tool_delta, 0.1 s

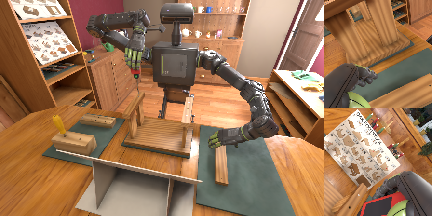R -117 245 730, -16 98 -6, -5 -7 -100, 36, tips 9 20 124, 22 70 125, 5 72 126, -13 75 121, -27 73 109. L 290 554 527, 8 96 27, 96 -1 -27, 96, tips 15 12 123, 21 -106 124, 4 -106 126, -12 -106 121, -27 -101 104. Base. Camera 1397, 0 56 83, 100 0 0

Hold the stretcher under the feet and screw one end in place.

R500500499500500500485t502531491i499483495m500490497r500499500l500500500 L500500500500500500499t500500500i500500500m500500500r500500500l499497498
